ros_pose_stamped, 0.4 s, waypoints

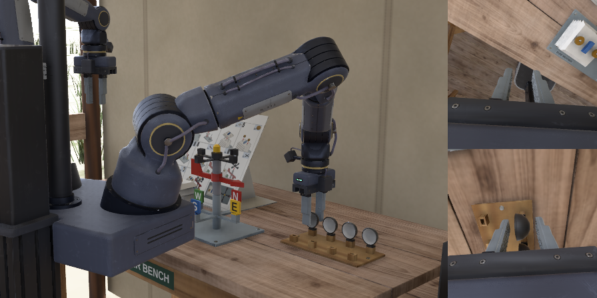R 501 -330 51, -1 0 -100, 97 -25 -1, 40. L 403 298 316, -1 0 -100, 21 -98 0, 31. Base. Camera -960 -997 533, 83 53 -19, 54 -84 0
right_pose: {position: {x: 0.5010, y: -0.3297, z: 0.0508}, orientation: {x: -0.790, y: -0.613, z: 0.002, w: 0.002}}
right_gripper: {position: 0.0397}
left_pose: {position: {x: 0.4028, y: 0.2983, z: 0.3156}, orientation: {x: -0.995, y: -0.103, z: 0.003, w: 0.001}}
left_gripper: {position: 0.0305}
base: {forward: 0.0000, left: 0.0000, turn_left: 0.000}

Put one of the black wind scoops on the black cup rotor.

right_pose: {position: {x: 0.5011, y: -0.3294, z: 0.0408}, orientation: {x: -0.790, y: -0.613, z: 0.001, w: 0.001}}
left_pose: {position: {x: 0.4026, y: 0.2983, z: 0.3157}, orientation: {x: -0.995, y: -0.103, z: 0.003, w: 0.001}}
base: {forward: 0.0001, left: 0.0002, turn_left: 0.000}
